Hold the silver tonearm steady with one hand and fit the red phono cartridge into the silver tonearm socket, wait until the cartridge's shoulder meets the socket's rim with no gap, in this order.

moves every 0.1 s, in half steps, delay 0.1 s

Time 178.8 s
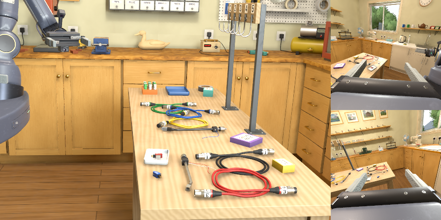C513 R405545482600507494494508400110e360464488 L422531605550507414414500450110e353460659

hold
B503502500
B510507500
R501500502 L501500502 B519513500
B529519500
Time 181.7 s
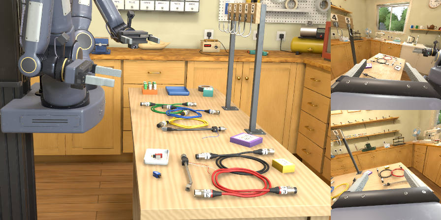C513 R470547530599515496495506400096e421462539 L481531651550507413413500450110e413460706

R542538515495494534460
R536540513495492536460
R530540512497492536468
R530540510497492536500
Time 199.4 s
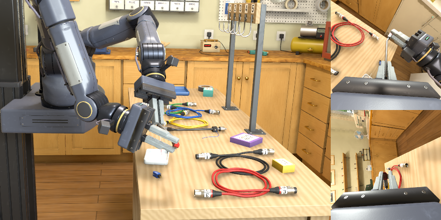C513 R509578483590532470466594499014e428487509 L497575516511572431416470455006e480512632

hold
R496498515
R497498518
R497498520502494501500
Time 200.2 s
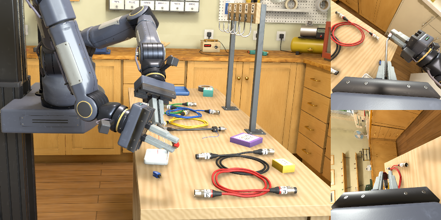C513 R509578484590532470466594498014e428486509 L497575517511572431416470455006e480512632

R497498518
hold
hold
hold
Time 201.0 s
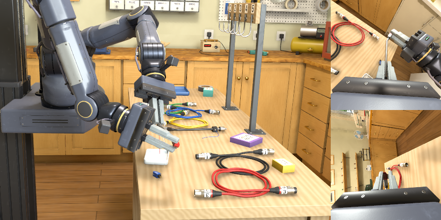C513 R509578484590532470466594498014e428486509 L497575517511572431416470455006e480512632

R495498511500498500500
R497498503500500500500
R497498497500502500500
R496498493500504500500
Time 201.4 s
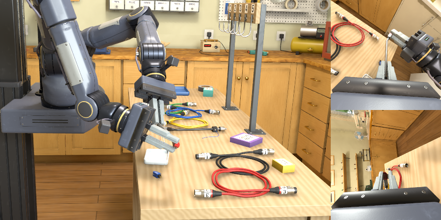C513 R509578483590532469466594498014e429486509 L498575516511572431416470455006e480512632

R495498495
R497498495
hold
hold
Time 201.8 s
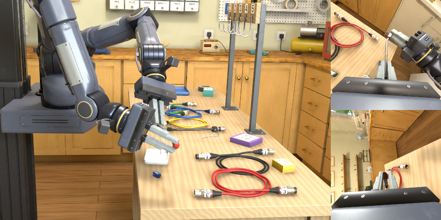C513 R509578482589532468466594499014e429486509 L498575515511571430416469456006e479513631

R498498501
hold
hold
R498498501
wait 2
R498498501500500500520
hold
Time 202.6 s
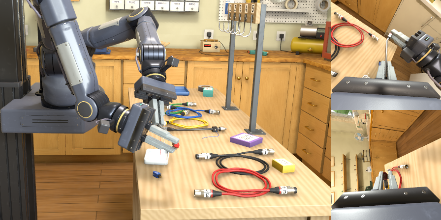C513 R509578483589532468466594499014e429486509 L498575515511571430416469456006e480513631

hold
hold
hold
hold
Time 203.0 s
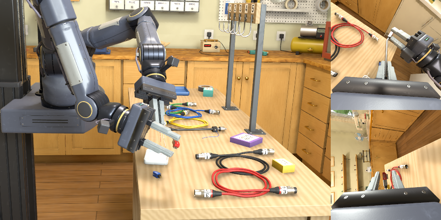C513 R509578482589532468466594499034e429486509 L498575515511571430416469456006e479513631

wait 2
R488494507
R472488511
R454482517
R441478522 L499498502
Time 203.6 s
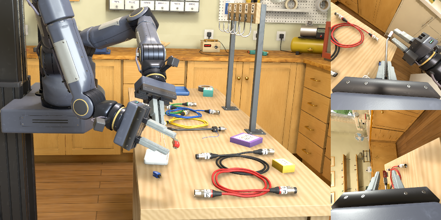C513 R505577484589532468466594499034e427485510 L498575515511571430416469456006e479513631

R438476523 L509498504
R447478519 L521496506499502498500
R461484515 L537496508499510489500
R477490510e484494506 L546496508498520483500
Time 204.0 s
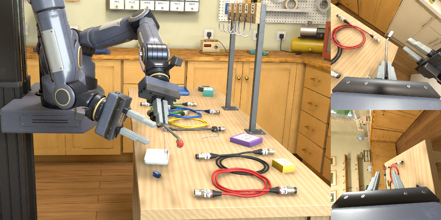C513 R493572488589532468466594499034e423478516 L501575516511570430415471457006e480514632

R488496505e490500499 L543500509499524481500
L537504508497524479500
L531510506498526477500
L528518505498526477500
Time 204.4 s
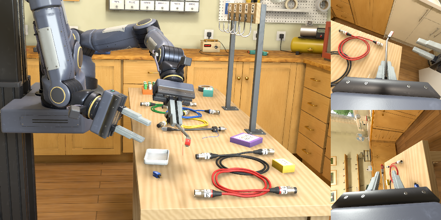C513 R491572489589532468466594499034e421477517 L511575517509568427405484474006e484522635

L525538507497524479500
L523554506497522481500
L519570505499514487500
L512576503500506494500
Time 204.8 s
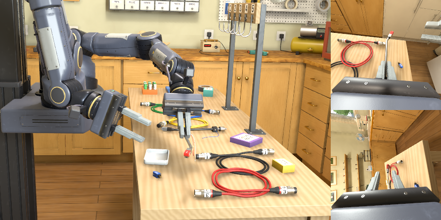C513 R491572489589532468466594499034e421477517 L517585518506566425400498491006e486534635

L505570503
L503560503
L501550502
L498540501
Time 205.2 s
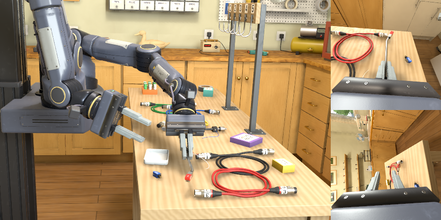C513 R491572489589532468466594499034e421477517 L518600518506566425400500492006e485545633

L498526501
L497518503
hold
hold
